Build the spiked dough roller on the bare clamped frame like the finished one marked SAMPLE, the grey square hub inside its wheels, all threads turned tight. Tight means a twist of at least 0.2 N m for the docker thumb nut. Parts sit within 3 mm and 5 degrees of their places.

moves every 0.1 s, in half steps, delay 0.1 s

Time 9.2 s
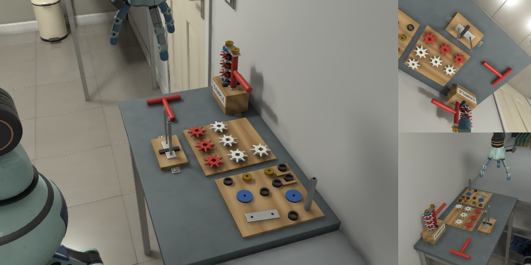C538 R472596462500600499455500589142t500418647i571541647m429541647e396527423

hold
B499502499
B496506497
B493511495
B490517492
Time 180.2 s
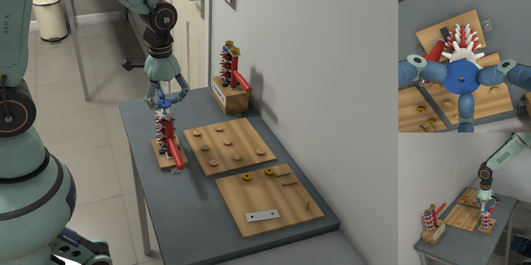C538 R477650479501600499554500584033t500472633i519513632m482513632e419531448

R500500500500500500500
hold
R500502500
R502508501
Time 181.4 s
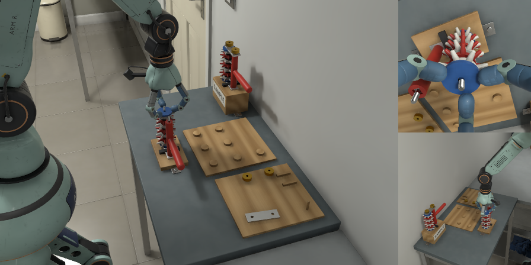C538 R477657479501600499554501584033t500471633i519513632m482513633e423533451

Rt500494500i505503500m495503500
Rt500497500i506502500m493503500
Rt500501500i505501500
Rt500502500m496500500
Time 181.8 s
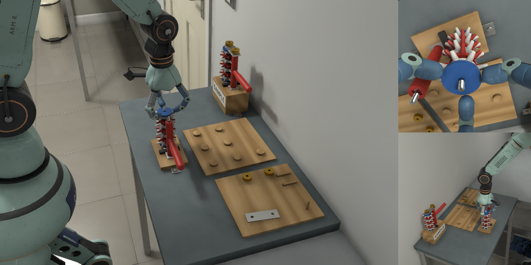C538 R477657479501600499554501584043t500467632i523515632m477515632e424533451

hold
hold
R500474500t500498501i503501502m497501502
R506450494500502500500
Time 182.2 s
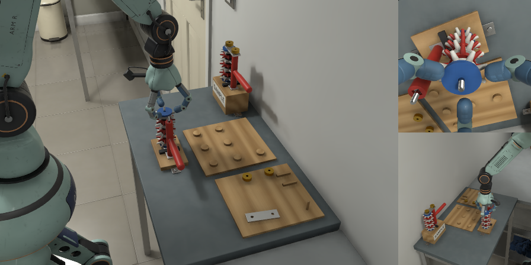C538 R477657479500600499554501584046t500469632i526516632m473515633e423533451

R525454471500516500500
R550476446500530500500t500499501
R564502432500538500500
R570522426500542500500
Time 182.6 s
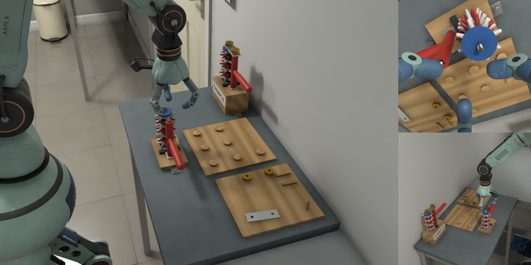C538 R484649471501600499566500575051t500467634i529517634m471516634e421531447

R572530422500546500500t500500501
R572532422498546499500
R572532422499546497500
R572530422499546497500
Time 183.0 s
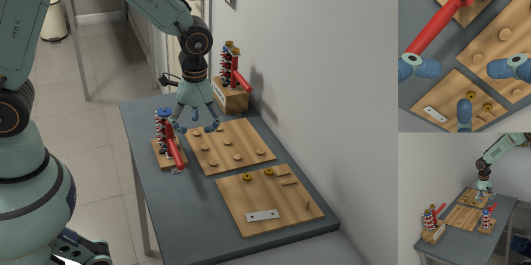C538 R499655455500600499587501549051t500466635i529517634m471516634e432536446

R570530421498546499500
R570530421498546499500
R571532424499546497500
R571532424499544497500
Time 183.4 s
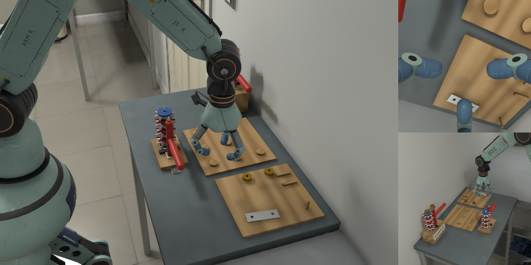C538 R515661438500600500599500516051t500466635i529517634m471516634e446543441

R572532422501546498500
R571532424501546498500
R566540428498544499500
R559546436498540499500
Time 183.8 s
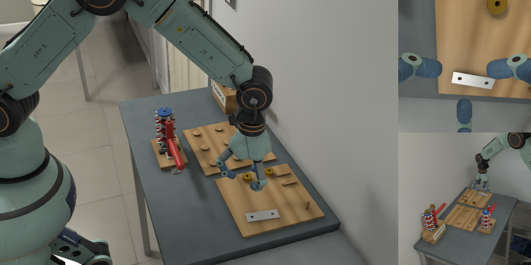C538 R530668421500600500598500482051t500466635i529517634m471516634e459554434

R543550454499528497500
R526548474499514497500
R510530492
R501512498
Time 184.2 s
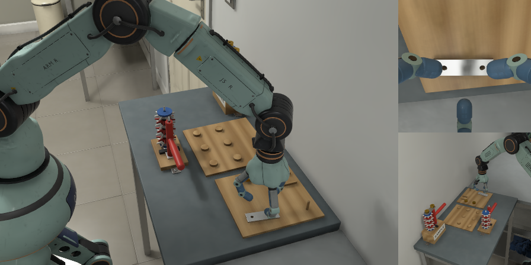C538 R538678412500600500594500465051t500466635i529517634m471516634e468565428

hold
hold
R499518502500498500500
R496536502
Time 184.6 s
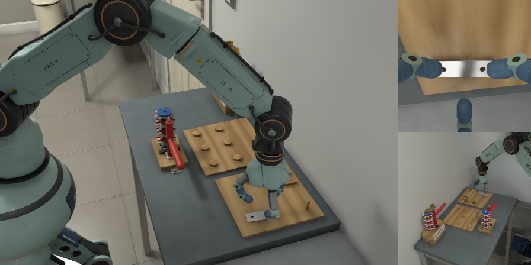C538 R538679412501600500594499465051t500466635i529517634m471516634e468566428

R496540502
R499534502
R500520500
hold
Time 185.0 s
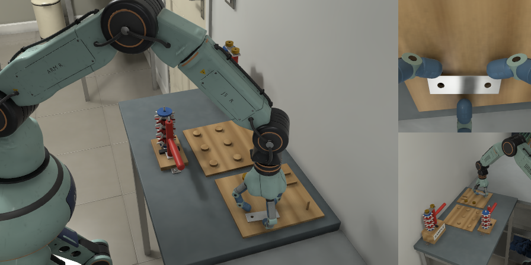C538 R537687412500600500594500466051t500466635i529517634m471516634e471570427

hold
Rt500505498i496498498m504498498
hold
Ri496498499
Ri496497500m505497500
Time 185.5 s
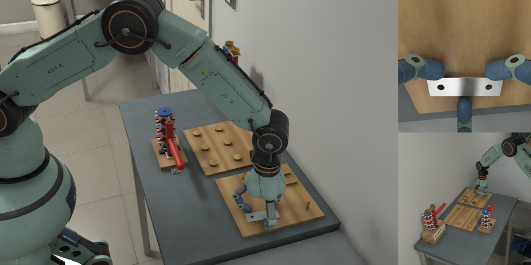C538 R537687412500600500594500466044t500470633i526515633m474515633e471570427

Ri496497500
Ri496497500m505498500
Rt500506500i495498500m505497500
Ri498499500m501500500
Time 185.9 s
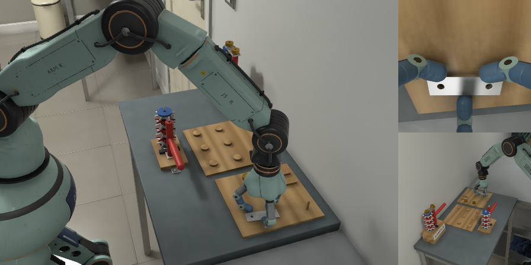C538 R537687412500600500594500466037t500472633i522512633m478513633e471570427

Rt500502500i500501500
Rt500501498i497499498m504496497
Rt500502497i494497496m507494496
R500502500
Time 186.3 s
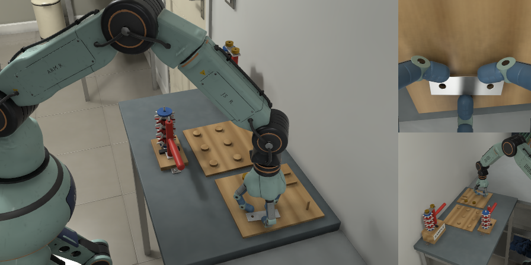C538 R537687412500600500594500466034t500474633i520511633m479513633e471570427

Rt500503498i494499498m507496497
hold
Ri496501499
Rm507495497
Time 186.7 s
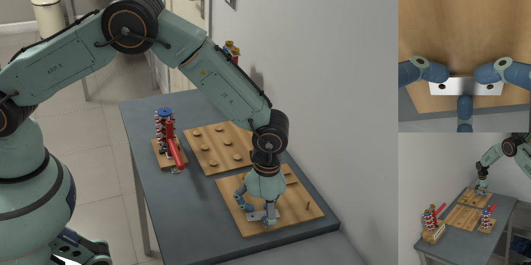C538 R537687412500600500594500466032t500474632i519509632m479513633e471570427

hold
R500498500
R499482502500498500500i495502499
R494460506500494500500
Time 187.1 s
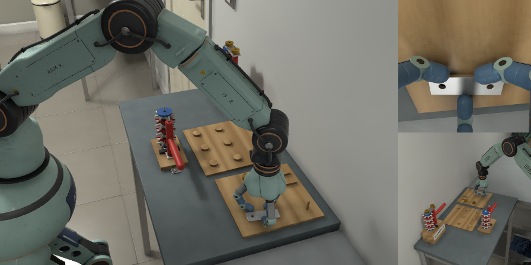C538 R537686412500600500594500466032t500474632i519509632m479513633e471570427

R480442521500476500500
R463436536500460500500m507494496
R448444550500450500500
R437456560499446502500
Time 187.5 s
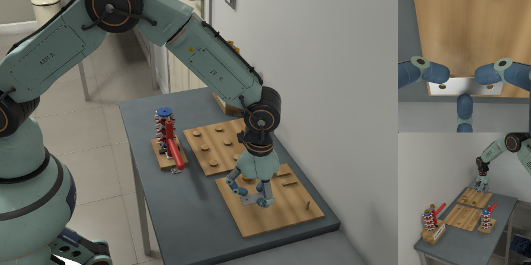C538 R531674418501600500599499487032t500475632i518509632m478513634e465561430

R431462565499444502500
R430464567499444502500
R431464565499446502500i496502499m507494494
R432464568501446503500
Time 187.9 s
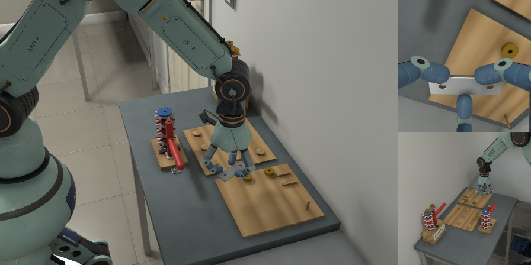C538 R517666432501600499596499528032t500475632i518509632m478513634e452548437

R430464567501444503500
R430464567501444503500
R431464565500446500500
R430466567500446500500
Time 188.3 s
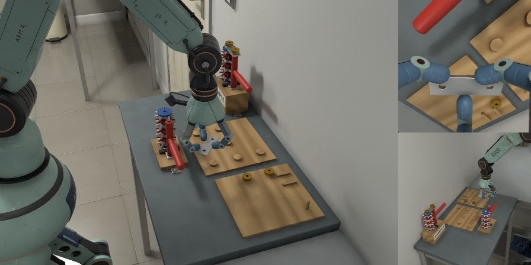C538 R502658447501600499576500565032t500475632i518510632m478513633e439539443

R433466566501446503500
R433466566501446503500
R433468566501446503500
R436474561502450501500
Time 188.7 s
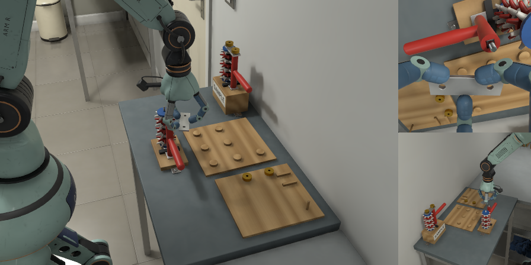C538 R487651461501600499544500590032t500475632i518510632m478513633e424532445

R448488550502464501500
R463502536502478501500
R483506520501490503500
hold
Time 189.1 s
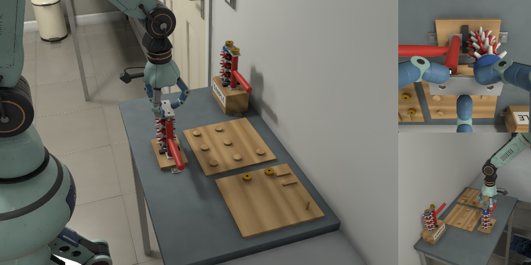C538 R477649471501600500522500598032t500475632i518510632m478513633e416530445

hold
hold
R500502500504496498500
R500504500505492496500
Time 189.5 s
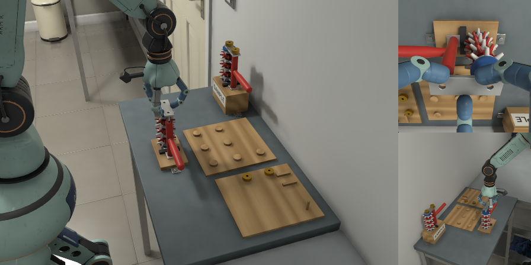C538 R477649471500600500521499598032t500475632i518510632m478513633e416530446

R500508500
R500512500
R500514500
R500514500
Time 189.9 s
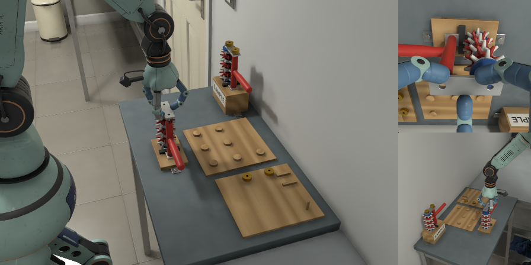C538 R477652471502600502518497598032t500475632i518510632m478513633e417530446

R500516500501500498500
R500518500t500502499i498502499m506495496
Rt500501500i499501500m502498499
R500504500t500499500i501501500m499501500
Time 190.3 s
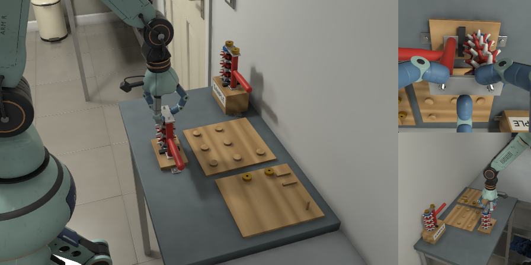C538 R477655471503600503518497598032t500475632i518510632m478513633e419531446

Rt500497500i503502500m497502500
Rt500494501i505503500m495503500
Rt500493502i509505502m494503501
Ri508505502
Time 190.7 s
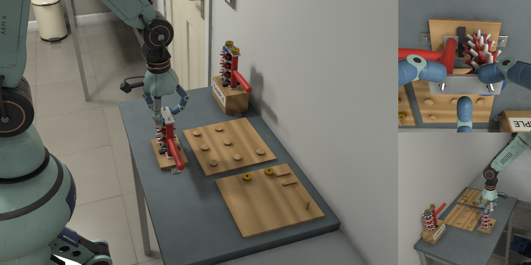C538 R477655471503600503518497598040t500470633i522512632m475515633e419531447

Rt500498501
hold
hold
R500490500
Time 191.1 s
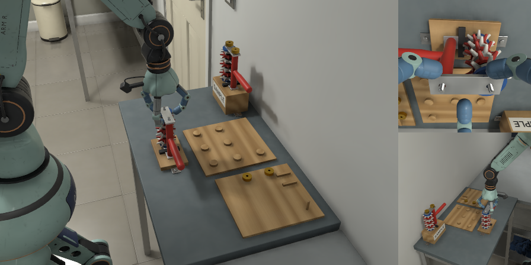C538 R477655471503600503518497598050t500467634i529516634m471516634e419531447

R500482500
R500486500
hold
R500500500
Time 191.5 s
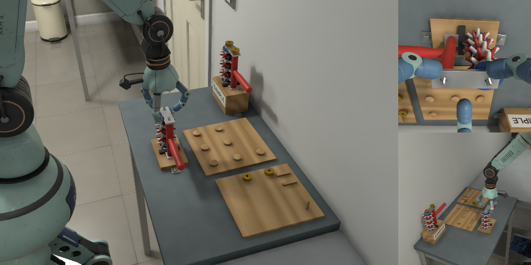C538 R477653471503600503518497598050t500467634i529516634m471516634e417530446

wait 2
Rt500494505i505503505m495503505
Rt500483511i518511513m482511513
Rt500464513i530518513m470517513
Rt500464508i534520507m466520507
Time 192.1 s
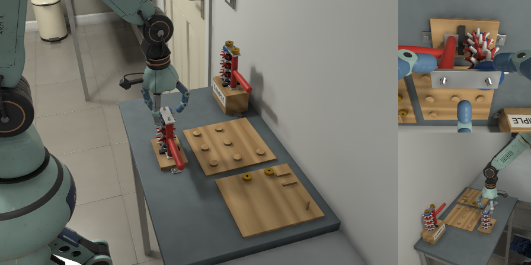C538 R477653471503600503518497598078t500454643i541523644m459524644e417530446

Rt500473501i521512501m479512501
Rt500485498i512507498m488507498
hold
hold
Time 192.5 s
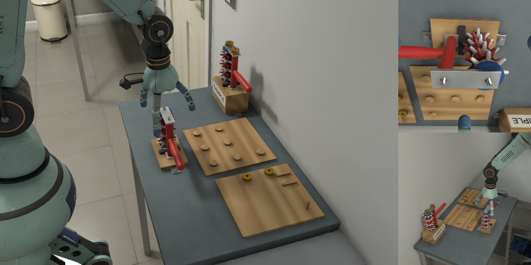C538 R477653471503600503518497598142t500419647i569540647m431540647e417530446

hold
R503480499t500506500i495497500m505497500
R508460495500498500500t500513500i490494500m510494500
R518458490500492500500t500512500i490494500m510495500
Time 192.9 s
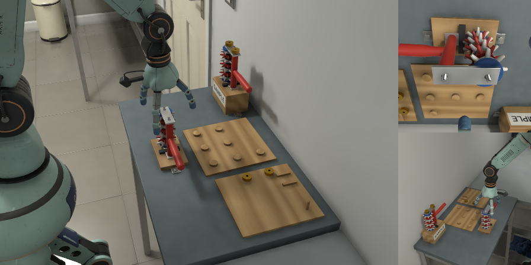C538 R477650471503600503518497598139t500422647i567539647m433538647e416530445

R528468485499486502500t500509499i491495499m509495499
R540482480497482501500t500506500i491495500m509495500
R546496479498482499500t500505500i490495500m509494500
R547506478500482500500t500506500i490494500m510494500
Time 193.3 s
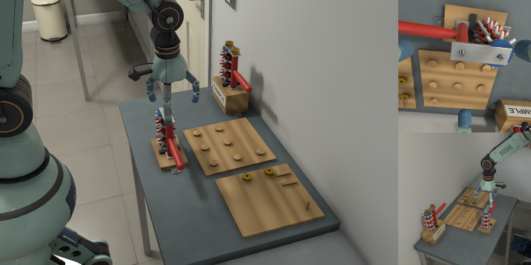C538 R484644467502600502507498600112t500435647i554531647m446531647e416530444

R545510476500482500500t500507500i490494500m510494500
R545512476498482499500t500508500i490494500m510495500
R545512476498482499500t500508500i490494500m510494500
R544512478498482499500t500508500i490494500m510494500
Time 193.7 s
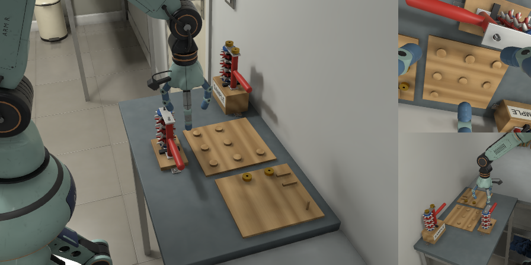C538 R494646462501600502493498600087t500444647i542524647m458524647e424532445

R544512478498484499500t500508500i490494500m510494500
R545512476498484499500t500508500i489494500m511494500
R545512476498482499500t500512500i489494500m511494500
R544512478498482499500t500512500i491495500m510495500
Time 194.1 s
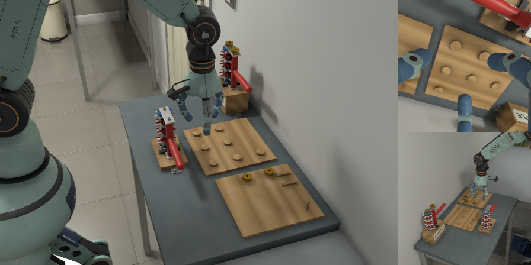C538 R504649457501600502480498598061t500454647i530517647m470517647e432536446

R545512476498482499500t500512500i495497500m505497500
R545512476498482499500t500513500i497498500m503498500
R545512476498484499500t500502499i497498499m503498499
R546512479498482499500t500504498i492496497m508495497
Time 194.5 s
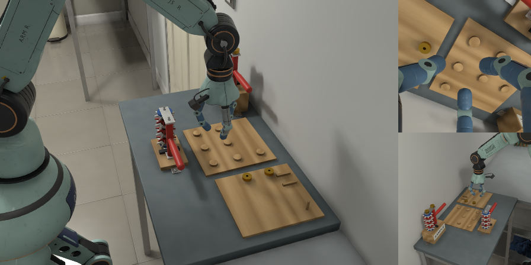C538 R514651452500600501467499594039t500470647i523513647m477513647e440540445

R544514478500482500500t500502499i498499499m502499499
R542518479500482500500t500506499i496498498m504498498
R542524479498482499500t500507499i495497498m505497498
R538530481498482499500
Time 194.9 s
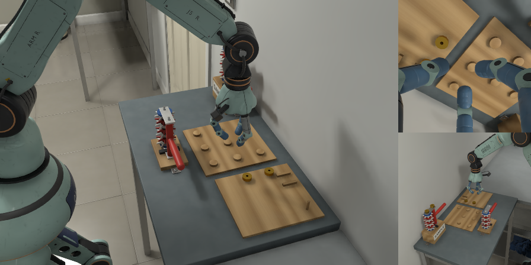C538 R523655447500600501454499589029t500474645i518510645m482510645e449545444

R534536483498484499500t500500501i505503502m495503502
R527542486498484499500t500498502i507504503
R521546489498484499500
R514548492500488500500
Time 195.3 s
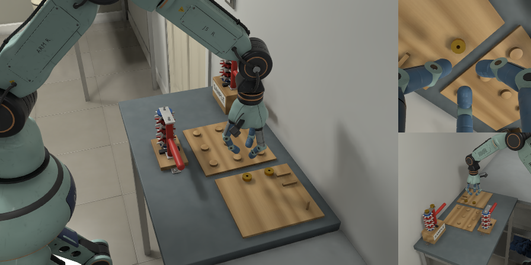C538 R530663444499600500443500582032t500475646i520512646m480512646e457552443

R510548495
R507548497
R501546498499500497500
R500528500
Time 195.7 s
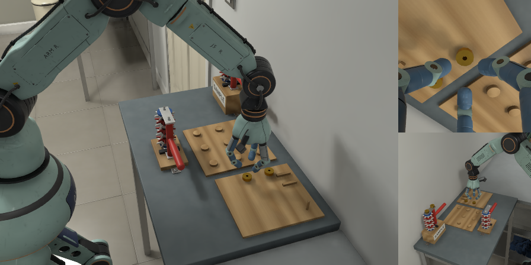C538 R532673443499600500440500580034t500475647i521513647m479512646e463558442

hold
hold
hold
R498518499
R498536499
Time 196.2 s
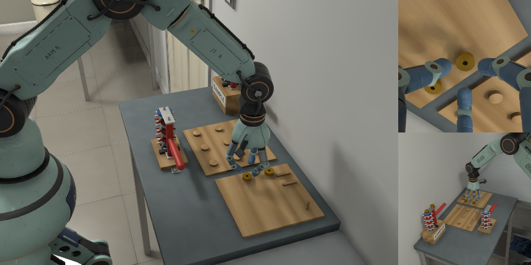C538 R532676443500600500440500580034t500475647i521513647m479512646e464559442

R500540500
R500534500
R500520500
hold
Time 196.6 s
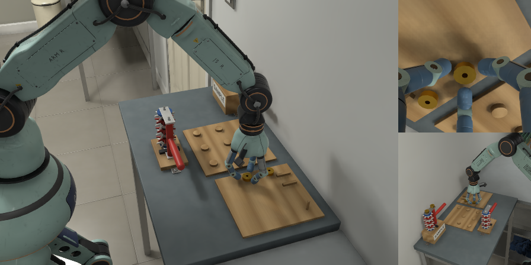C538 R532683443500600500440500580034t500475647i521513647m479512646e467563443

R500502500t500505500i496498500m503498500
hold
Rt500505500m504498500
Rt500505500i496498500m504498500
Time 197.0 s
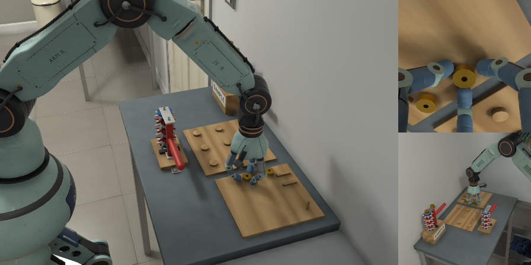C538 R532684443500600500440500580028t500479647i519511646m481511646e467564443

Rt500505500i496498500m504498500
Rt500505500i496497500m501499500
Rt500503498i497498498m503498498
Rt500505497i494496496m507495496
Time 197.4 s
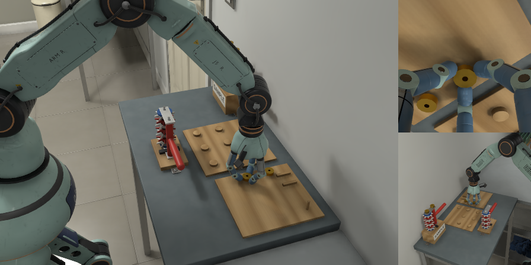C538 R532684442500600500440501580022t500482647i517510647m483510647e467563443

hold
Rm506496497
hold
hold
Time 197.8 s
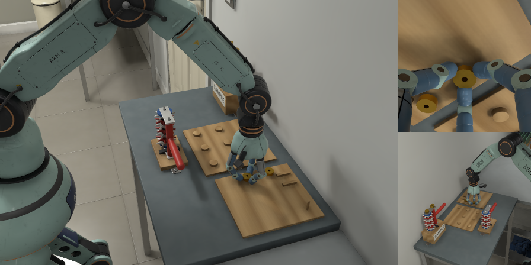C538 R532684443500600500440501580021t500482646i516510646m484509646e467564443

R496482502
R492460505502496501500
R481442512500484500500
R466436521500474500500
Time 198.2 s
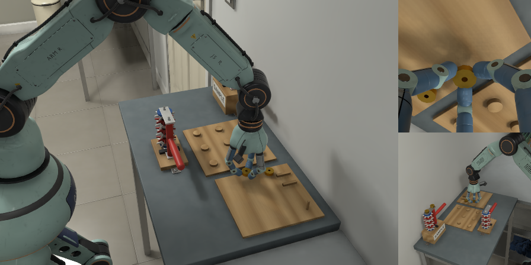C538 R531678443500600500438500578021t500482646i516510646m484509646e465561443

R448440534500468500500
R436450542499466502500
R429456545499464502500
R428458547502464501500
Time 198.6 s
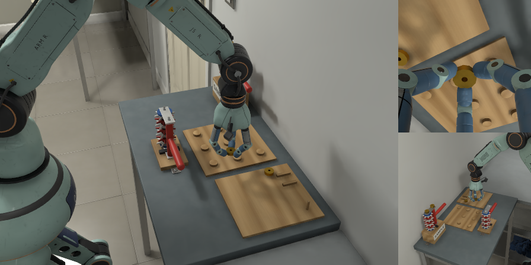C538 R519666451501600499421501561021t500482646i516510646m484509646e454550445

R426460546502464501500
R426460546499464502500
R429460545499466502500
R429458545502466501500
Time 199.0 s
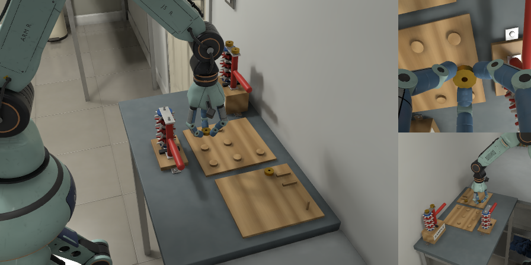C538 R503658461501600499407501538021t500482646i516510646m484509646e439540448

R427458544502464501500
R427460544499464502500
R429464545499466502500
R432470545502468501500
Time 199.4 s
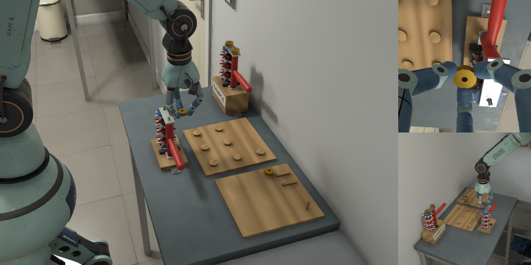C538 R487649471501600499401501512021t500482646i516510646m484509646e425533448

R444484536502476501500
R460498527501486503500
R480504513501494503500t500506498i496496499
hold
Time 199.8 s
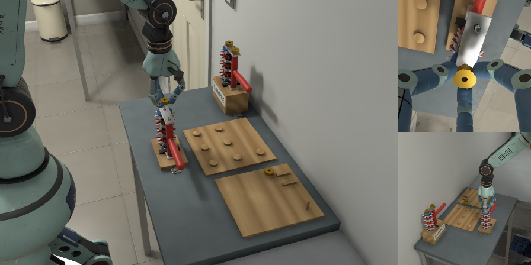C538 R477646478501600500400501496021t500482646i516510646m484509646e416530446

R500500500
Ri494496497
hold
R502502501
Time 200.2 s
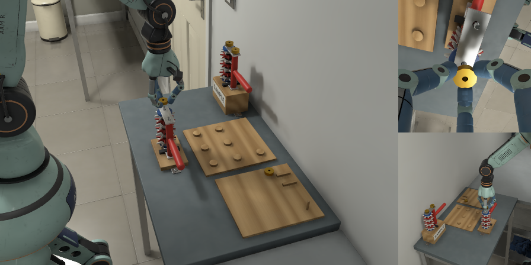C538 R476646478500600500400500496021t500483647i516510646m484510646e416530447

R503504502
R502508501
R500514500
R500516500
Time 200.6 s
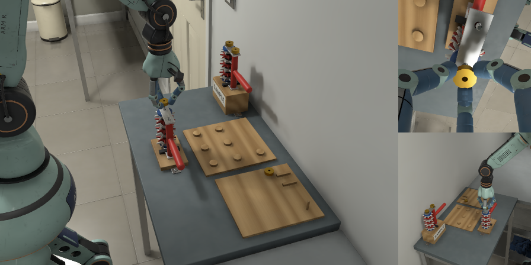C538 R477648479500600500400500496021t500482647i516509646m484510646e417530447

R500512500
R500508500
R500504500
hold
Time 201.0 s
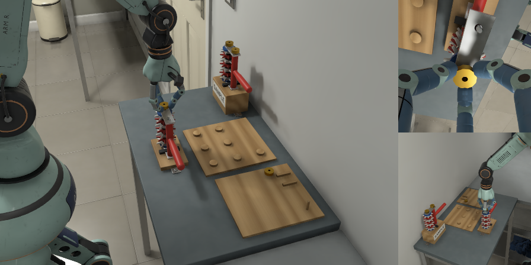C538 R477650478500600500400500496021t500483647i516510646m484510646e418531448

hold
R500500500500544500500t500508496i491495495m509494496
R500500500501588503500t500510495i489494494m510493495
R500500500501602503500m510492495
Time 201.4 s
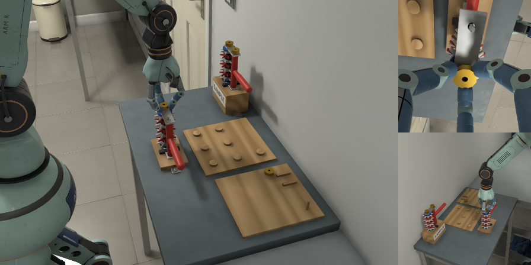C538 R477650479500600500402500518020t500483646i516509646m484510646e419531448

R500500500500606500500
R500498500500606500500
R500498500502604501500
R500500500502604501500
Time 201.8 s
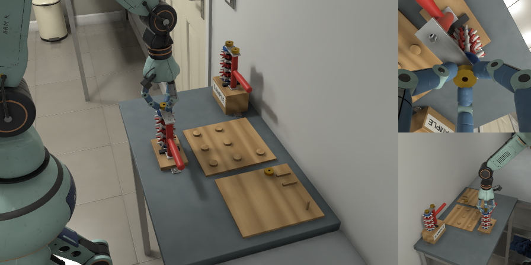C538 R477650478500600500443500582020t500483646i516510646m484510646e419531448

R500500500499606502500
R500498500499606502500
R500498500500606500500
R500500500502606501500
